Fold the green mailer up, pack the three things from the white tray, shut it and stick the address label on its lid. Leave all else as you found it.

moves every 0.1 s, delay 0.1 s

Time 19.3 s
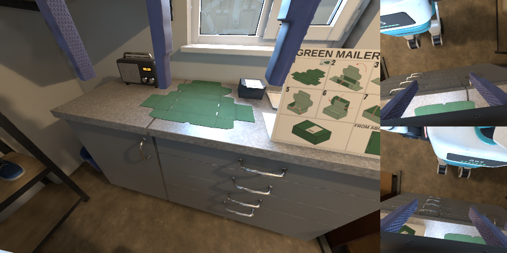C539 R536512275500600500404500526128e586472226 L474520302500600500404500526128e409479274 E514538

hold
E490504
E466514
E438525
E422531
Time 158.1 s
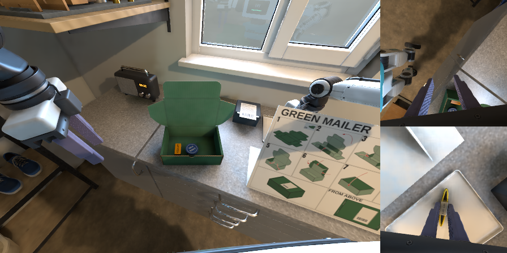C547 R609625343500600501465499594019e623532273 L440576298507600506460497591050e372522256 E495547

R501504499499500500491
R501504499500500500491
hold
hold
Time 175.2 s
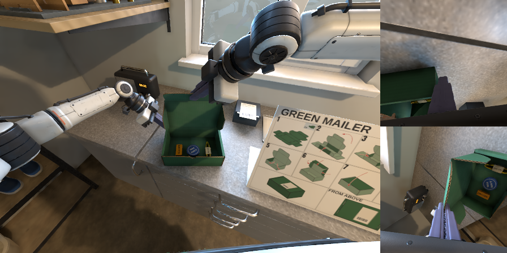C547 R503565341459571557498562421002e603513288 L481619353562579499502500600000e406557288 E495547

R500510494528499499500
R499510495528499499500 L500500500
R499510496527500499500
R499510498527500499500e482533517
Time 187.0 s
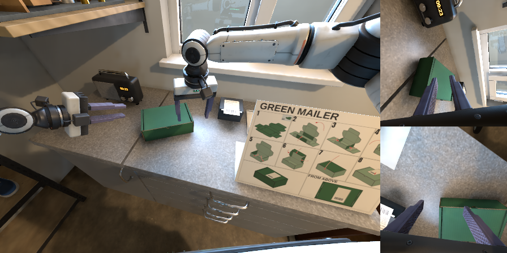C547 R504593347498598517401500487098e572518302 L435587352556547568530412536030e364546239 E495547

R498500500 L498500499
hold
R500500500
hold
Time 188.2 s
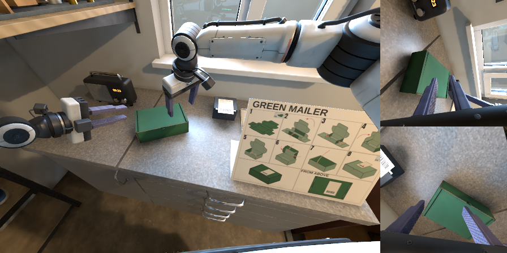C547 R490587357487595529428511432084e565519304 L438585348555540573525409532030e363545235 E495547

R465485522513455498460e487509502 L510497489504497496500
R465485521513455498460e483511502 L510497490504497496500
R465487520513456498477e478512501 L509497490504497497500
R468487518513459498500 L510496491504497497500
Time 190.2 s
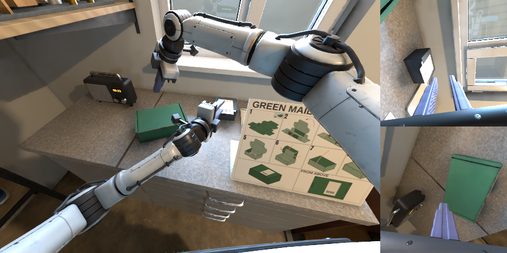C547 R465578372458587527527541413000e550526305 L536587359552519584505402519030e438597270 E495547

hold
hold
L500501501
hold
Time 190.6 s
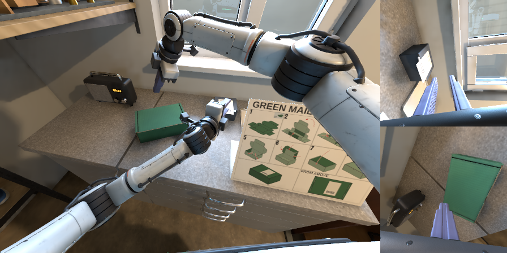C547 R465578372458587527527541413000e550527305 L540587360552519583505402519030e441596271 E495547

L500506501
L501520502
L502533503
L502537503
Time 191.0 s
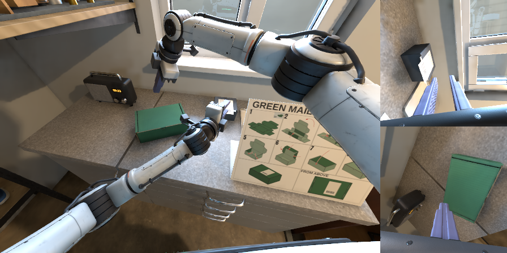C547 R465578372458587527527541413000e550527305 L540591361552519583505402519030e441597270 E495547

L503535505
L505530510
L507521515
L507510518
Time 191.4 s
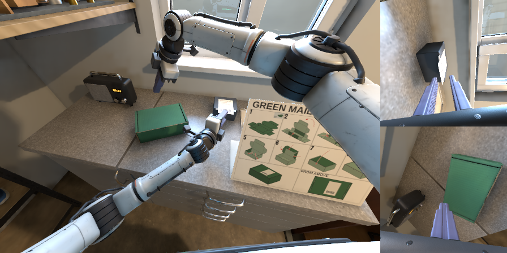C547 R465578372458587527527541413000e550527305 L542606364552519583505402519030e445601265 E495547

L507502518
L507500518
L506500515499500500470
L503500508
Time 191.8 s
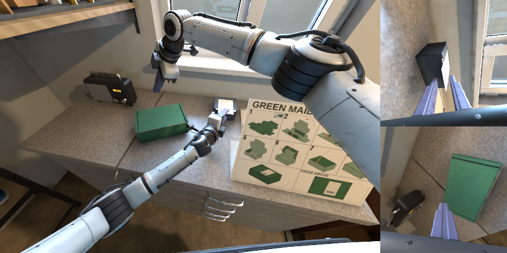C547 R465578372458587527527541413000e550526305 L545608373552519583505402519030e453596269 E495547

hold
hold
hold
hold
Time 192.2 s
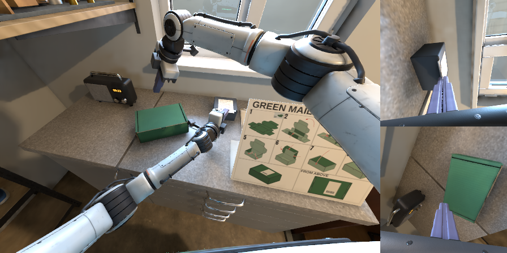C547 R465578372458587528527541413000e550527305 L546607374552518583504402519000e453596270 E495547

L500506499499500501500
hold
hold
L499499496
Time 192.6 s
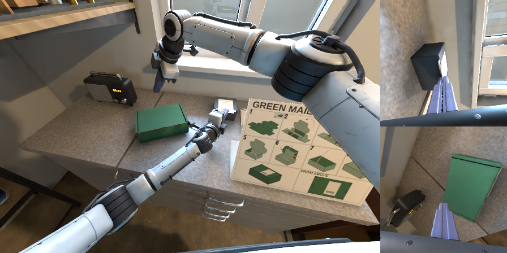C547 R465578372458587527527541413000e550527305 L546607374552517584504402518000e453596269 E495547

L498489492
L494469485499499501500
L487456482500498501500
L471466480500495501500
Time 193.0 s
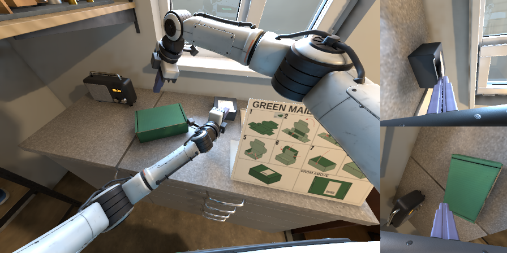C547 R465578372458586527527541413000e550527305 L545601371551519584504402519000e449596270 E495547

L454482480500491500500
R500500500 L444493480500489499500
L441497481500488500500
L440499482500487500500e471513476
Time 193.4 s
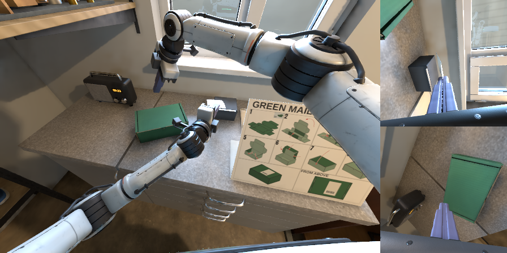C547 R465578372458586527527541413000e550527305 L527591362542519589502402520000e437600266 E495547

L440499481500487500500
L440499481500487500500
R500501501 L440499481501487500500
R499509504 L439500483501487500500
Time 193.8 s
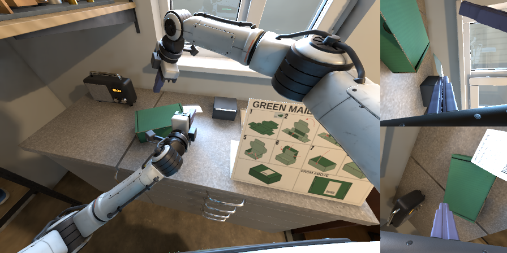C547 R465577372458586527527541413000e550526305 L501590353525520595499402521000e424605255 E495547

R498519508 L441503490500488500500
R498523510 L452511512500491500500
R499521510 L466517531500495500500
R500513506 L482513525
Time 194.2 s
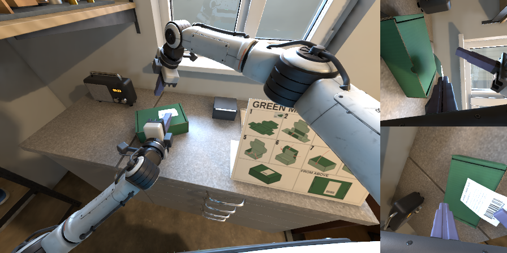C547 R465584375458587527527541413000e547531305 L477592351510519598496402520000e413606246 E495547

R499504502 L494504508500499500500
hold
hold
R500514500 L500508500
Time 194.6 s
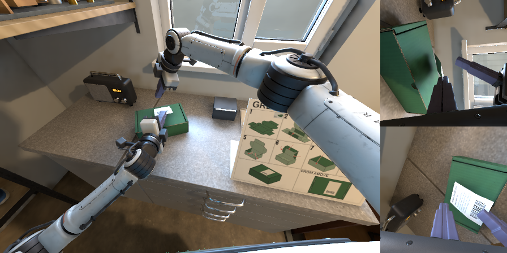C547 R464587377458586527527541413000e545533305 L473595358508519598495402520000e411605247 E495547

R500527501 L500515500
R500533500 L500518500
R500530500 L501516500
R500524500e499508500 L501510500
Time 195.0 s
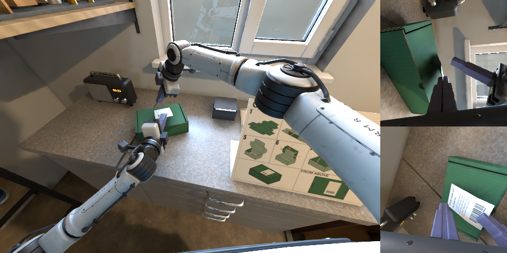C547 R464598376458587527527540413000e546540305 L473601357508519598495402520000e412606244 E495547

R500516500e498506500
R500512500e499506500
R500512500 L500500500500500500514
R500508500
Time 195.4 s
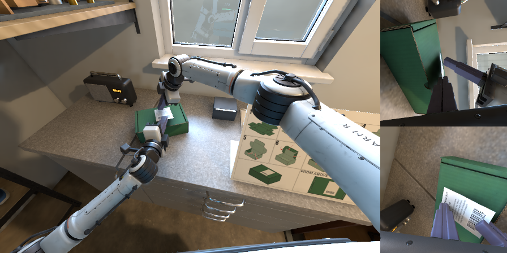C547 R464605376458587527527541413000e545541305 L473603358508519598495402520000e412607243 E495547

hold
hold
hold
hold
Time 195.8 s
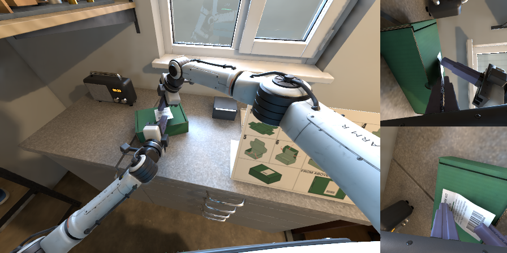C547 R464606377458586528526541413000e545542305 L473602358508519598495402520014e412606244 E495547

L500501499
L501500494
L503499487
L505498484
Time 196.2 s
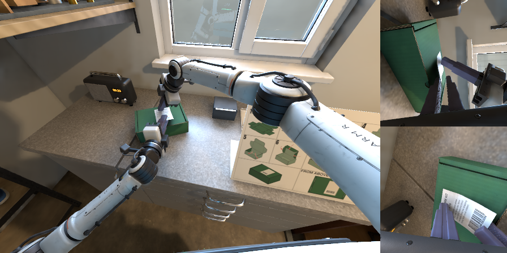C547 R464606377458586528526541413000e545542305 L473602356508519598495402520014e412607242 E495547

L501497486501498500500
L478492492503489500500e504503491
R501501500 L455487497505480500500
R501494499 L444484496507476501500
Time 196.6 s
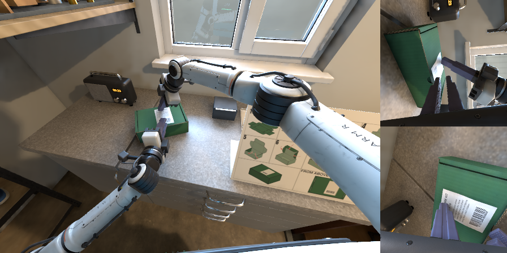C547 R464606377458586528526541413000e545542305 L470600351501517598494402517014e413608239 E495547

R501488499 L446486493507476501500
R500489499 L466491494504485501500
L488497498501494501500
R500499500 L498500500
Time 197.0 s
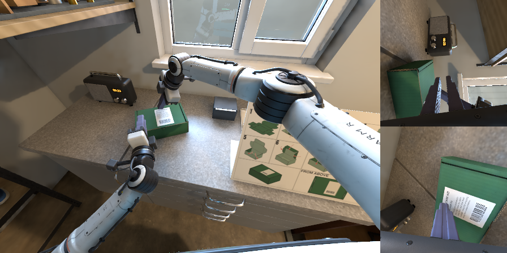C547 R464603376458586528527541413000e546540305 L450595349472509596491401507014e417610235 E495547

hold
R501500498
R504501487
R507503477
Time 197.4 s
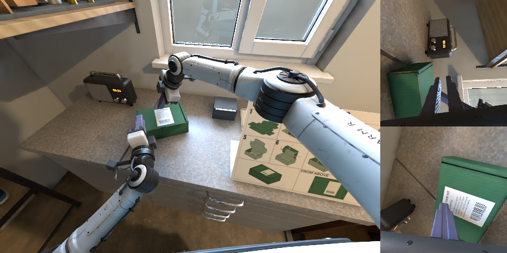C547 R465603375458587527527541413000e550540305 L450595349471509595492401507014e417611235 E495547

R506509482
R502514493
R500512499
R500503500
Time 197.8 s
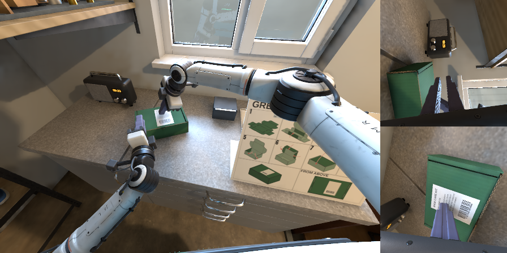C547 R467606369458586528526541413000e555540306 L450595349471509595492401507014e417611235 E495547

R500494500 L500500500
R501487497
R505489483e517486501 Le499500500
R510498470
